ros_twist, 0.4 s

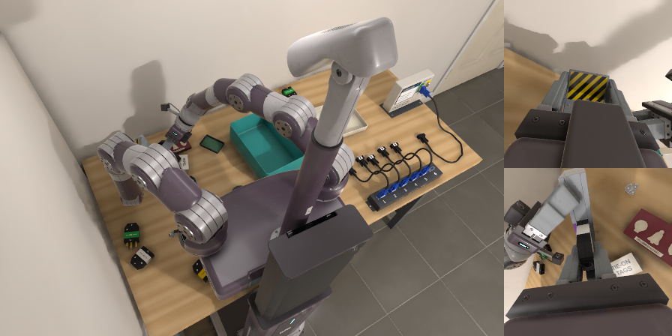R 506 165 925, -1 62 -78, 67 -58 -47, 23. L 560 255 925, 93 -34 -13, -19 -76 63, 64. Base. Camera -315 307 2044, 46 -30 -84, -45 -89 7

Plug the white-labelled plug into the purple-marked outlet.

right_twist: {linear: {x: -0.002, y: -0.005, z: 0.007}, angular: {x: 0.00, y: 0.00, z: 0.00}}
right_gripper: {position: 0.000}
left_twist: {linear: {x: 0.000, y: -0.001, z: 0.000}, angular: {x: 0.00, y: 0.00, z: 0.00}}
left_gripper: {position: 0.054}
cmd_vel: {linear: {x: 0.000, y: 0.000}, angular: {z: 0.000}}
